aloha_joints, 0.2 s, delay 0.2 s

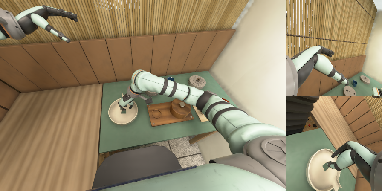R joints 52 29 -51 107 97 -89 -3, 374 19 130, 7 -5 -100, -18 98 -6, 8, tips 13 25 104, 13 54 105, 5 37 62. L joints 54 70 -21 109 117 -46 57, 497 150 476, -1 -89 -47, -94 16 -30, 81, tips 13 10 103, 18 -89 104, 3 -89 105. Torso joints 311. Base. Camera 100 -12 611, 58 -11 -81, -17 -98 1
[0.935, 1.229, -0.373, 1.902, 2.044, -0.794, 0.995, 1.00, 0.013, 0.010, 0.103, 0.018, -0.089, 0.104, 0.003, -0.089, 0.105, 0.904, 0.499, -0.892, 1.859, 1.689, -1.557, -0.046, 0.10, 0.013, 0.025, 0.104, 0.013, 0.054, 0.105, 0.005, 0.037, 0.062, 0.311, 0.000, 0.000, 0.000]

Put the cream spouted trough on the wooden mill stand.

[0.934, 1.228, -0.373, 1.903, 2.044, -0.793, 0.994, 1.00, 0.013, 0.010, 0.103, 0.018, -0.089, 0.104, 0.003, -0.089, 0.105, 1.042, 0.249, -1.040, 1.571, 1.671, -1.668, -0.151, 0.10, 0.013, 0.025, 0.104, 0.013, 0.054, 0.105, 0.005, 0.037, 0.062, 0.311, 0.000, 0.000, 0.000]
